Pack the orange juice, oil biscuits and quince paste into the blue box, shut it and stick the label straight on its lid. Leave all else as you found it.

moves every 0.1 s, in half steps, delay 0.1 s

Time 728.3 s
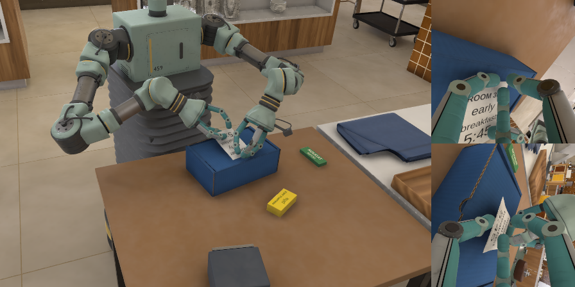C534 R512672522586550490534429438026t500480647i518511646m482511647e403666500 L528677501457580458513459410012t500514646i512493646m488493646e570655590

Li517494505
hold
hold
Rt500499500 Li517494506
hold
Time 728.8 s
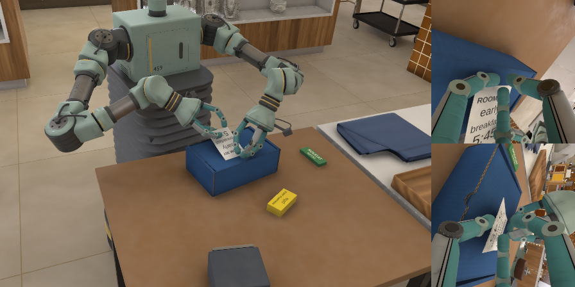C534 R510671521586550490534429438026t500479647i518511646m482511647e399664500 L528677501457580458513459410012t500514646i512493646m488493646e570655590

hold
R502498500
hold
hold
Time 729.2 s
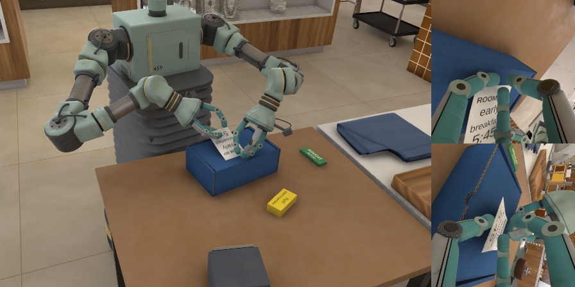C534 R510671521586550490534429438026t500479647i518511646m482511647e399664500 L528677501457580458513459410012t500514646i512493647m488493646e570655590

hold
L498496502500498500500
L493484505500496500500
L481480512498492500500
Rt500501500 L471486522498490500500i513495503
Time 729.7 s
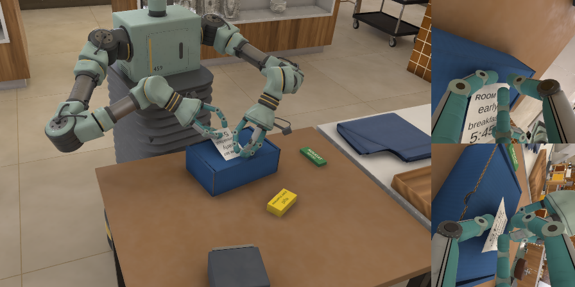C534 R510671521586550490534430438026t500479647i518511646m482511647e399664500 L527676501458580457514459410015t500514646i518492649m488493646e570654590

L469500524498490500500i507496501
L475512521500492500500i502497500
L484522514i499498499
L491526509i498498500
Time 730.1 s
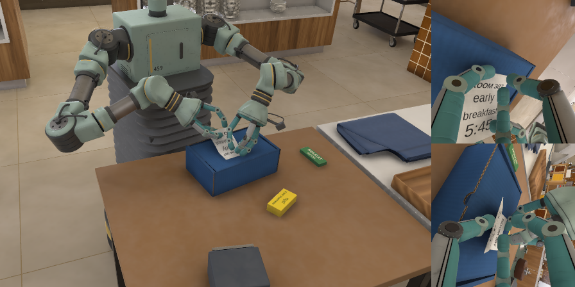C534 R510671521586550490534429438026t500479647i518511646m482511647e399664500 L523676504461580454519458411018t500514646i522494649m488493646e571657591

L495522505i496495500
L494518503i497493501
Rt500499500 Li498491502e492516497
Li499490503
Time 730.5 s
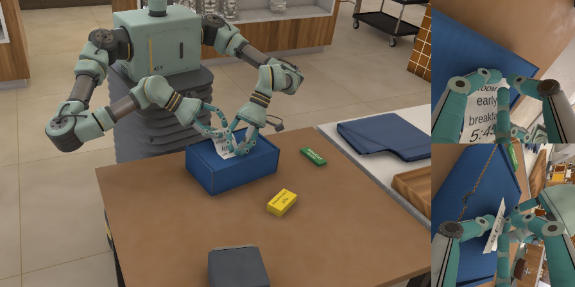C534 R510671521586550490534429438025t500480646i518511646m482511647e399664500 L523678505461580454519458411012t500514646i514498645m488493646e571658592

Li502491504
Li502490504
Li504489504
Li504488504
